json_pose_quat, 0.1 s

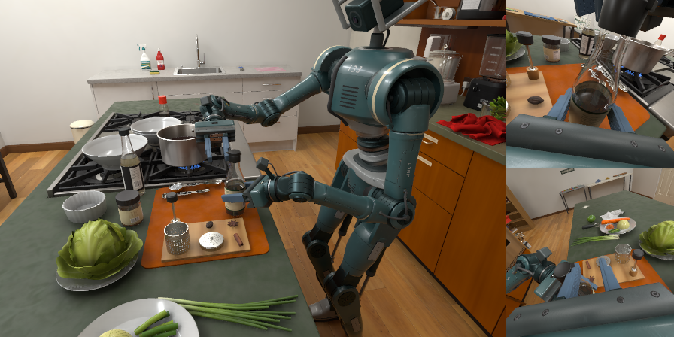R 542 179 183, 1 92 -39, 100 -2 -1, 34. L 509 176 66, 77 -56 -31, -58 -81 0, 58. Base. Camera 587 939 513, -16 -88 -44, -98 18 -1
{"right": {"position": [0.542, 0.179, 0.183], "rotation": [0.390, -0.596, -0.583, -0.391], "gripper": 0.034}, "left": {"position": [0.509, 0.176, 0.066], "rotation": [0.182, 0.769, -0.248, 0.560], "gripper": 0.058}, "base": [0.000, 0.000, 0.000]}

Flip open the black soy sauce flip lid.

{"right": {"position": [0.542, 0.179, 0.199], "rotation": [0.393, -0.594, -0.581, -0.393]}, "left": {"position": [0.508, 0.176, 0.062], "rotation": [0.182, 0.773, -0.247, 0.555], "gripper": 0.045}}
